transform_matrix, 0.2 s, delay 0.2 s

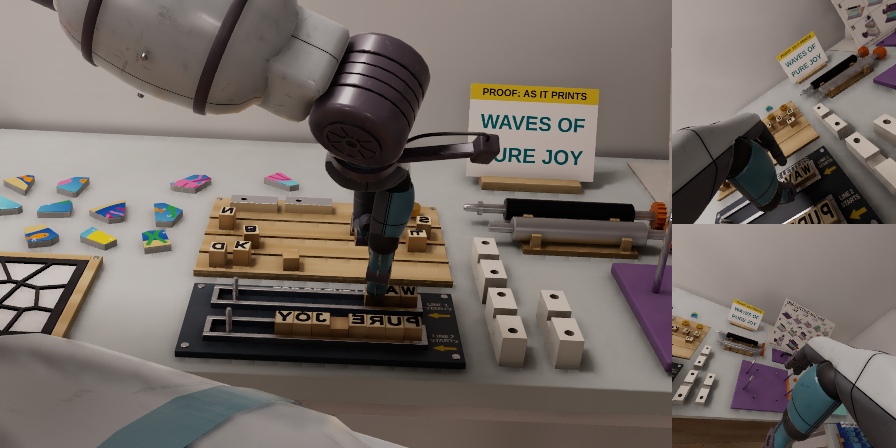R 774 -385 313, 0 0 -100, 100 0 0, 119, tips 21 -14 152, 30 130 154, 6 130 155. L 797 -30 52, 1 0 -100, -94 -35 -1, 16, tips 22 -33 153, 23 -83 154, 9 -54 92. Camera 26 -273 502, 84 32 -45, 37 -93 5
right matrix: 0.000 1.000 0.000 0.774 1.000 0.000 0.000 -0.385 0.000 0.000 -1.000 0.313; gripper: 0.119; thumb: 0.021 -0.014 0.152; index: 0.030 0.130 0.154; middle: 0.006 0.130 0.155
left matrix: 0.354 -0.935 0.010 0.797 -0.935 -0.354 -0.003 -0.030 0.006 -0.008 -1.000 0.052; gripper: 0.016; thumb: 0.022 -0.033 0.153; index: 0.023 -0.083 0.154; middle: 0.009 -0.054 0.092

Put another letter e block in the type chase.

right matrix: 0.000 1.000 0.001 0.774 1.000 0.000 0.000 -0.385 0.000 0.001 -1.000 0.313
left matrix: 0.367 -0.930 0.010 0.875 -0.930 -0.367 -0.003 -0.012 0.006 -0.008 -1.000 0.069; gripper: 0.009; thumb: 0.022 -0.037 0.153; index: 0.023 -0.080 0.154; middle: 0.009 -0.055 0.091
